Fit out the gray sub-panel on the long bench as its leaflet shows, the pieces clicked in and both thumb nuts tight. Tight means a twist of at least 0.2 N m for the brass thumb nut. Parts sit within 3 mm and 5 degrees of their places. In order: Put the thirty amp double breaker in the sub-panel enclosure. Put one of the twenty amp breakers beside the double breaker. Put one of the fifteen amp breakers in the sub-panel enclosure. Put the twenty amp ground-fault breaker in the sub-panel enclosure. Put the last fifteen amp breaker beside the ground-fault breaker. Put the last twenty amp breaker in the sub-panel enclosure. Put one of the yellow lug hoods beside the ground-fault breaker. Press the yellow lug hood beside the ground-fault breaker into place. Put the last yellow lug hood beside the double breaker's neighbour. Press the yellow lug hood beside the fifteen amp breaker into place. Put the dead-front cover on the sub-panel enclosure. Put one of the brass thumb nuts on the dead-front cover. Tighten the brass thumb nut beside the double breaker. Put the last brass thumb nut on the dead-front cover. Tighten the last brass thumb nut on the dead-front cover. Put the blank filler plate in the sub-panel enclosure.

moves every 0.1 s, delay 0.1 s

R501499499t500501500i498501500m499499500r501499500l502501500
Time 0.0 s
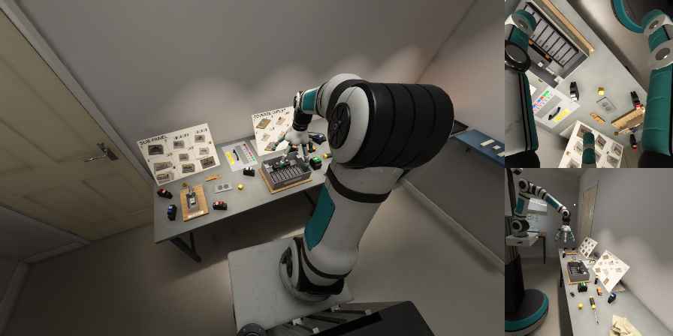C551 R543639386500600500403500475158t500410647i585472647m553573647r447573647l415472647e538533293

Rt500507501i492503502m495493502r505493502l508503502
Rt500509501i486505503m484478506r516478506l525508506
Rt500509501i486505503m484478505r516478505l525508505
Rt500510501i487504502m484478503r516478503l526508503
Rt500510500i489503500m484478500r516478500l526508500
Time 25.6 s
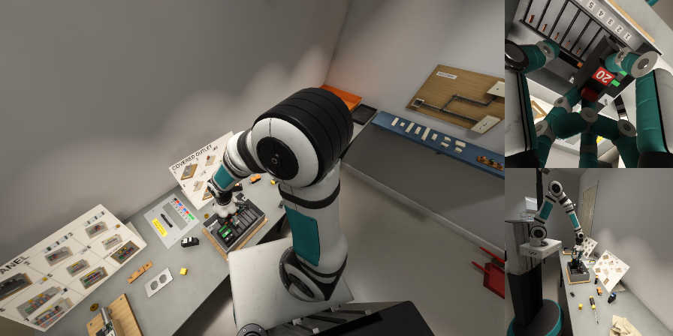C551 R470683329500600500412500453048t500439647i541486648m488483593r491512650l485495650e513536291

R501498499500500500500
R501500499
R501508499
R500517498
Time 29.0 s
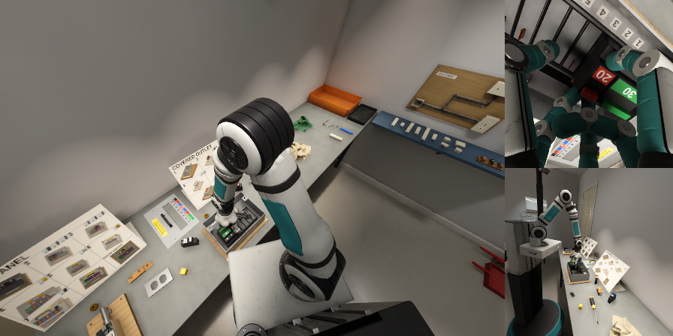C551 R469702328498600501411498454048t500439647i542485648m488483593r491511650l485494649e500545302

Ri509497500r497504500l495498500
Ri510497500
Ri510497500r497505500l495498500
Rr497505500l496499500
Ri502500499r497505500l496499499
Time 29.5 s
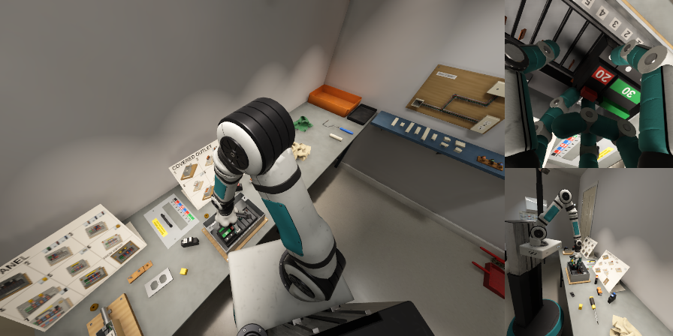C551 R469702328498600501411498454051t500439647i551482648m488483593r488515649l481493649e500545302

R501500499r497505500l496499500
Ri500501499r497505500l496500499
Rr498503499l498500499
Rr499501499
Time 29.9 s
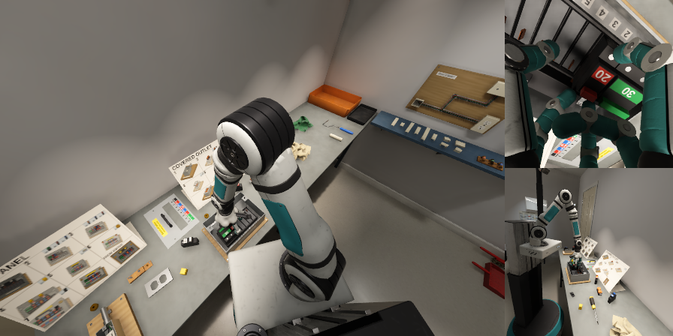C551 R469702328498600501411498454055t500439647i552482647m488483593r485520649l477492648e500545302

Rr501500498l500500499
Rr501499498
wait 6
R502487499
R502475501
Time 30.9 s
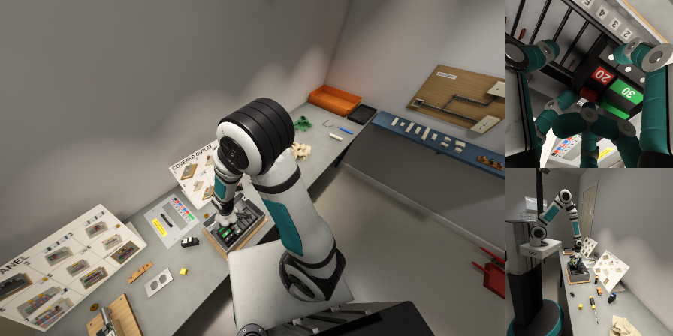C551 R469700328498600501411498454055t500439647i552483647m488483593r486520647l477492647e501544301

R506475513500499500500
R511483528500498500500
R515491545500497500500
R518496555500496499500
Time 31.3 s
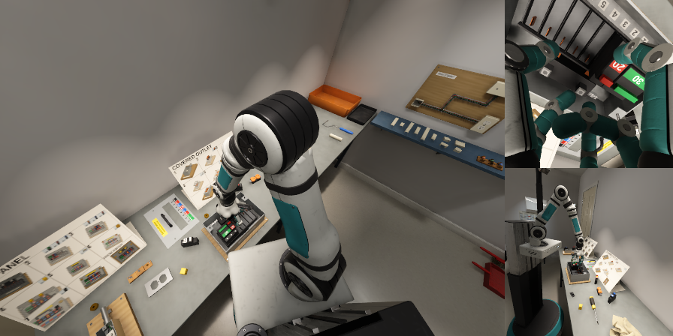C551 R472692339498600501413498452055t500439647i552483647m488483593r486520647l477492647e508541302

R520499559500495499500
R521500560500494499500
R521500561501494500500
R521499561501494500500
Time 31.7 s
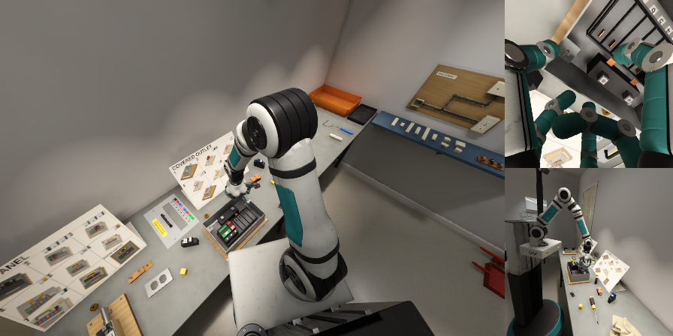C551 R480692365498600500417498445055t500439647i552483647m488483593r486520647l477492647e511546314

R521499560501493499500
R520500560501493499500
R520500560501493499500
R521499560500493500500
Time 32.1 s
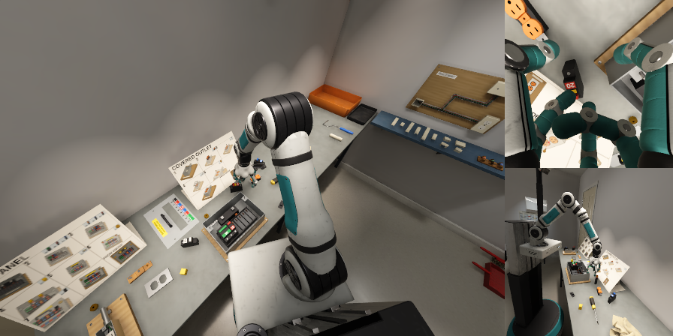C551 R488693391499600500423499436055t500439647i552483647m488483593r486520647l477492647e514555327

R521499560500494500500
R521499560501494500500
R520500560501494499500
R520500558501494499500
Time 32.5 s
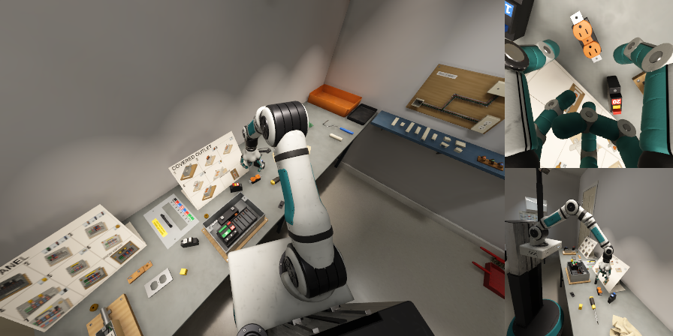C551 R496693418499600499429499429055t500439647i552483647m488483593r486520647l477492647e518568340

R518501553501495500500
R516503548501496500500
R514507541501497500500
R511512532501498500500
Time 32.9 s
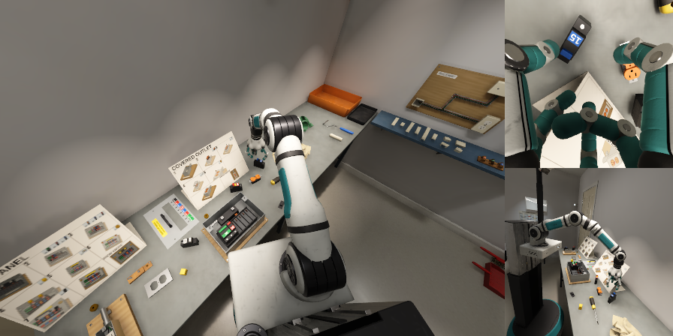C551 R502695439500600499434499425055t500439647i552483647m488483593r486520647l477492647e521585350

R507518518501499500500
R503521505501499500500
R500514500
hold
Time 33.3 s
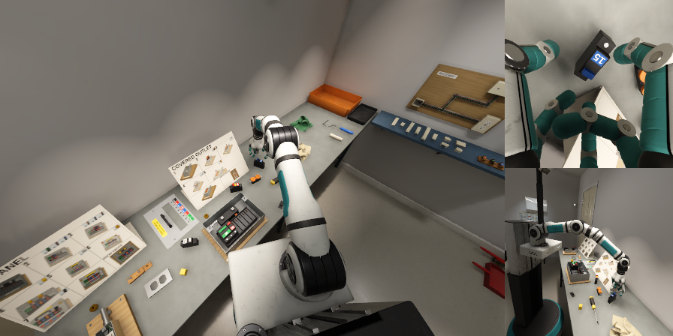C551 R504702443500600499435499424055t500439647i552483647m488483593r486520647l477492647e521594353

hold
hold
hold
R501508500
R501517501500501500500
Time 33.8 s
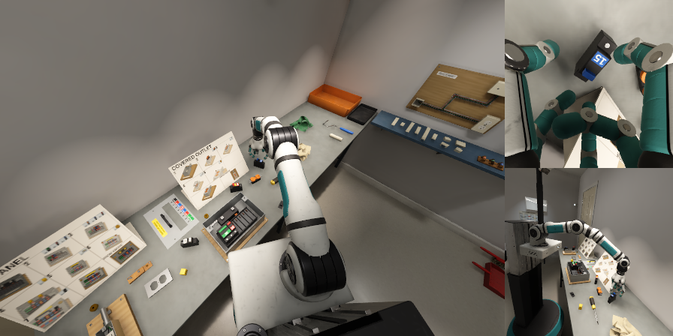C551 R504703444500600500435500424055t500439647i552483647m488483593r486520647l477492647e521595354

R501521500
R500518500501501500500
R500514499
R501511499
